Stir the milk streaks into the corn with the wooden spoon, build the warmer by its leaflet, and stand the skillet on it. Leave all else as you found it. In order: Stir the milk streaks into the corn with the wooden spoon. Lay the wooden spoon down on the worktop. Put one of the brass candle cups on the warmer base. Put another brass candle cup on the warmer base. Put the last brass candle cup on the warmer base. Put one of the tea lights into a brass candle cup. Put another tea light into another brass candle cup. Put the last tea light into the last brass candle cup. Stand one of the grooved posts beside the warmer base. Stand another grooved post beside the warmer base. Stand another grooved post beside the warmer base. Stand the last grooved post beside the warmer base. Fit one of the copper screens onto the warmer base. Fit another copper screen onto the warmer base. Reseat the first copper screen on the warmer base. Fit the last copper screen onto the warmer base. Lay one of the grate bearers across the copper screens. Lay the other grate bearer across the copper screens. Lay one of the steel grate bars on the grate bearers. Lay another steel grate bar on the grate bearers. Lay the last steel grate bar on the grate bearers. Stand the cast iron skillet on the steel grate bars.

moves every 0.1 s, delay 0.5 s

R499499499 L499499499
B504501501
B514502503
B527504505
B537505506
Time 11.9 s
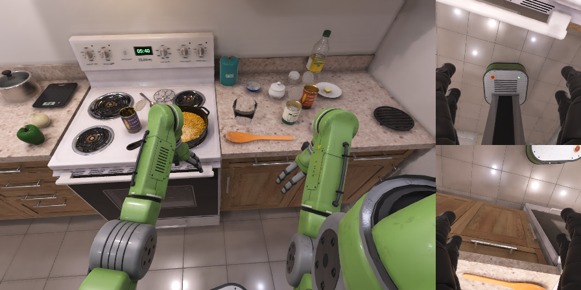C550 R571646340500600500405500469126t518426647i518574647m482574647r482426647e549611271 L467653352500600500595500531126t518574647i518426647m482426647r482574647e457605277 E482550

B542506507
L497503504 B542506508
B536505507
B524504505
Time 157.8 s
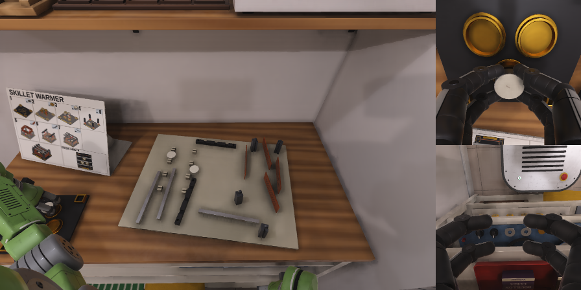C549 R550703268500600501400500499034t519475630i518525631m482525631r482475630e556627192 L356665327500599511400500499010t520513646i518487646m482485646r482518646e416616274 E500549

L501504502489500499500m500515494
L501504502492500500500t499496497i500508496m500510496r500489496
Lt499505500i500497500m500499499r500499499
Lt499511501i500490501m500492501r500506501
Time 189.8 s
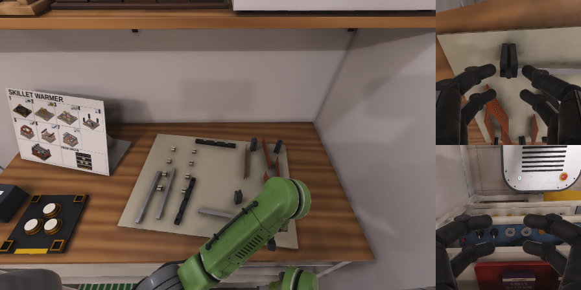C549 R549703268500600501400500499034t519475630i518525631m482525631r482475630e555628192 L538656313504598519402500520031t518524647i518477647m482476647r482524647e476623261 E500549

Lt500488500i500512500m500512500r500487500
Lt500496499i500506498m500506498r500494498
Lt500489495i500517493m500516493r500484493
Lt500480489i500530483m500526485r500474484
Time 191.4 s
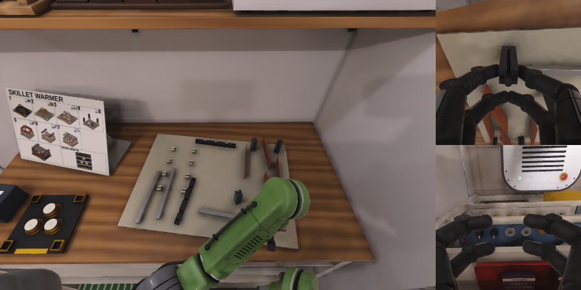C549 R549703268500600501400500499034t519475630i518525631m482525631r482475630e555628192 L538652312504598520402501519015t518515645i518484646m482495642r482505642e476621261 E500549

L486487512500496500500
L475489521500493500500
L464495529500490501500
L457498531500488500500e487497506
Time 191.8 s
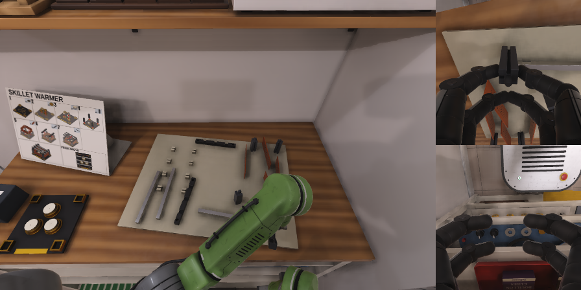C549 R549703268500600501400500499034t519475630i518525631m482525631r482475630e555628192 L538650313504598520402501519015t518515645i518484646m482495642r482505642e476620261 E500549

L455498531500487500500e485498506
Re500500500 L453499528500487501500e486498505
L452500526500487501500e486500505
L450499524500487501500e486501504
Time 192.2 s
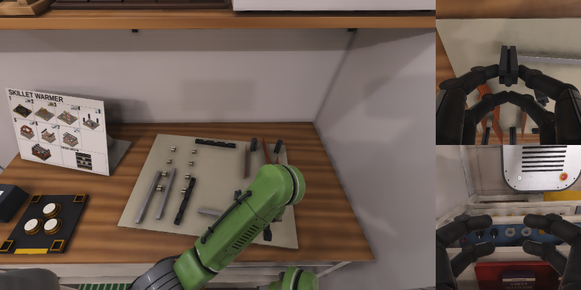C548 R549703268500600501400500499034t519475630i518525631m482525631r482475630e555628192 L530647320503598520401500511015t518515645i518484646m482495642r482505642e473618264 E500549

L449499522500487501500e486500504
L449499519501487501500e486500503
L448499517501487501500e487500502
L447499515500486501500e487500503
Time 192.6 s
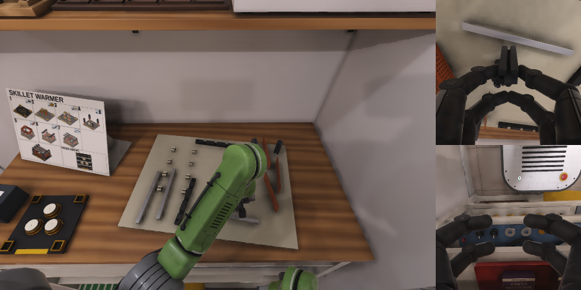C549 R549703268500600501400500499034t519475630i518525631m482525631r482475630e556628192 L510647332499598519400500492015t518515645i518484646m482495642r482505642e467618265 E500549

L447499512500486501500e488500503
L446499510500487501500e487500503
L446498508500487501500e488499503
L446498506500486501500e488499503
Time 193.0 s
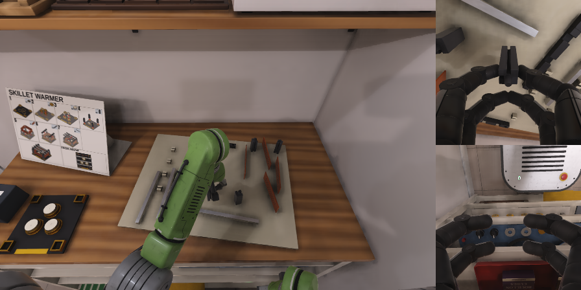C549 R549703268500600501400500499034t519475630i518525631m482525631r482475630e556628192 L488647342495598519404500473015t518515645i518484646m482495642r482505642e462618267 E500549

L445499504501486501500e488499503
L445499502500487501500e487499503
L446499500500487500500e487499504
L446499498500487501500e487499504
